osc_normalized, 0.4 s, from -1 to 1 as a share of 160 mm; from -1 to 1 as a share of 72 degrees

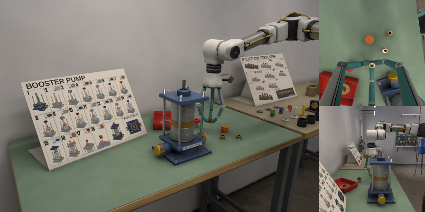R 531 12 68, 0 0 -100, -59 81 0, 13, tips 0 -13 198, 12 7 199, -11 6 199. Camera -149 811 458, 75 -58 -31, -61 -79 1

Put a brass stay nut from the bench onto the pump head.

[-0.057, 0.158, 0.551, -0.002, 0.002, 0.349, 1.00, 0.000, 0.000, 0.000, 0.000, 0.000, 0.000, 0.000, 0.000, 0.000]
